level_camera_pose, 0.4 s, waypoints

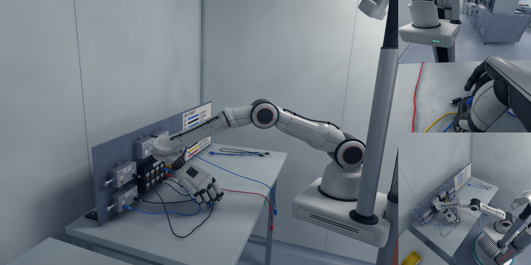R 58 589 1158, 37 87 34, 67 0 -74, 16, tips 24 40 155, 25 93 157, 9 62 105, -14 58 93, -30 56 84. Base. Camera 1471, 0 26 97, 100 -1 0
R515647539537587534567500426016t500500500i500500500m500500500r500500500l500500500 B500500500

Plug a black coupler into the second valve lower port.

R518653542537587533567500426016m500500499l501500500
